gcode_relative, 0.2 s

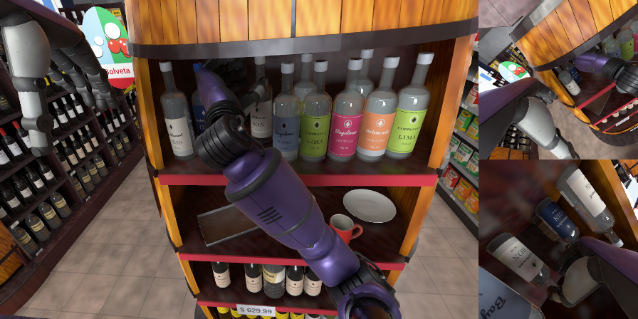R 827 -198 573, 83 -53 17, 53 85 -1, 49, tips 27 45 218, 37 120 220, 7 120 219, -21 121 213, -48 124 192. L 493 110 615, 0 1 -100, -100 -1 0, 168, tips 26 19 216, 37 -182 218, 7 -183 219, -22 -184 213, -49 -181 180. Camera 84 -260 779, 83 13 -54, 11 -99 -8

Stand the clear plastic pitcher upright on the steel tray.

T1 G91 G1 X-8.7 Y7.2 Z-4.7 A1.2 B1.8 C4.2 S48.7
